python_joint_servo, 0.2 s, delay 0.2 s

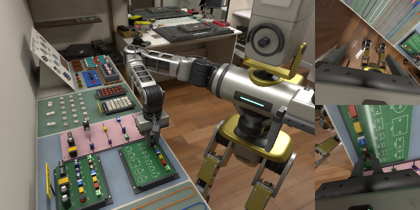R joints 101 77 -104 140 -90 87 -1, 284 -264 37, 0 0 -100, 89 -45 0, 23. L joints 155 36 -121 95 139 -99 49, 361 180 327, 0 0 -100, 0 -100 0, 110. Torso joints 329. Base. Camera 742 162 639, -62 -54 -57, -66 75 0
right.servo_j([1.769, 1.352, -1.807, 2.444, -1.577, 1.512, -0.013])
right.gripper.move(0.023)
left.servo_j([2.699, 0.633, -2.113, 1.666, 2.434, -1.736, 0.856])
left.gripper.move(0.110)
torso.move(0.329)
base.move(0.000, 0.000, 0.000)

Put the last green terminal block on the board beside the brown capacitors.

right.servo_j([1.800, 1.407, -1.722, 2.407, -1.492, 1.594, 0.553])
